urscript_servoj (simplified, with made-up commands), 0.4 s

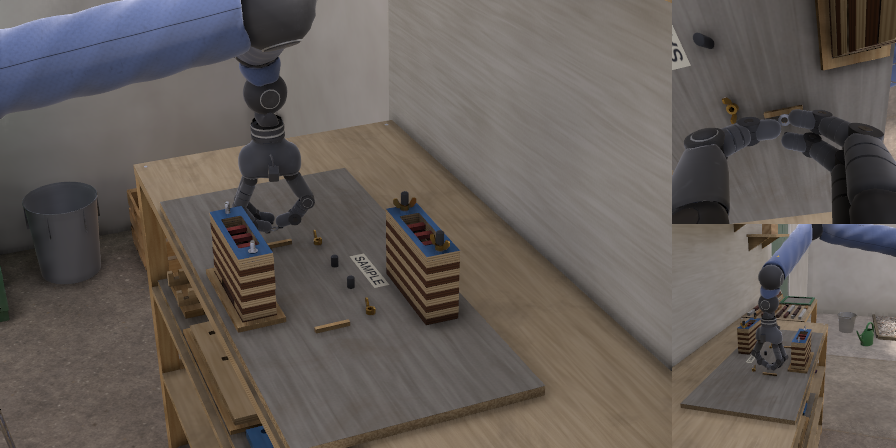R joints 103 15 -117 102 -64 7 12, 718 33 57, 1 0 -100, -96 27 0, 4, tips 0 -15 159, 15 14 161, -15 8 159. Torso joints 737. Base. Camera 200 -1721 1025, 30 83 -47, 93 -36 -3
servoj([1.7925, 0.2531, -2.0430, 1.7811, -1.1222, 0.1150, 0.2071])
rq_move(248)
set_thumb([0.000, -0.015, 0.159])
set_index([0.015, 0.014, 0.161])
set_middle([-0.015, 0.008, 0.159])
set_torso([0.737])
set_base([0.000, 0.000, 0.0000])

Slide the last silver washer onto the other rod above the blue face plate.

servoj([1.9100, 0.3212, -1.9940, 1.9239, -1.1721, 0.1890, 0.1891])
rq_move(255)
set_thumb([0.000, -0.012, 0.157])
set_index([0.015, 0.010, 0.159])
set_middle([-0.015, 0.009, 0.160])
set_torso([0.738])
set_base([0.000, 0.000, -0.0001])
